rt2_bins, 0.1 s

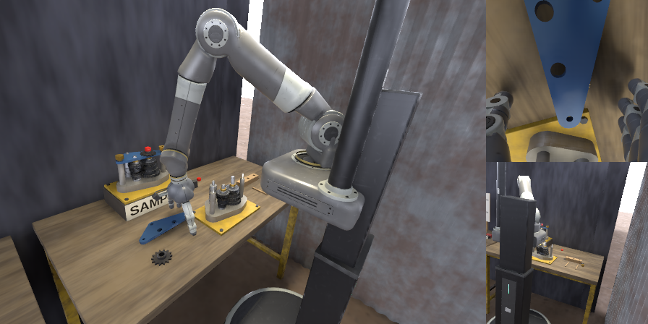R 454 209 38, 3 -17 -99, 95 -31 8, 150, tips 0 -88 177, 30 91 178, 0 84 180, -30 91 178. Base. Camera -159 665 589, 56 -74 -37, -77 -63 9

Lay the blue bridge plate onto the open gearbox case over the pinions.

0 128 128 128 128 128 128 0 128 128 128 128 128 128 128 128 128 128 128 128 128 128 128
